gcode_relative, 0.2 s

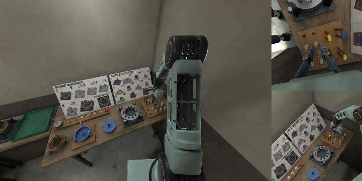R 516 -58 72, 0 0 -100, 94 33 0, 24. Base. Camera 3 131 695, 74 -4 -67, -5 -100 0

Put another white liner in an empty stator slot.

G91 G1 X-0.5 Y0.1 Z-11.5
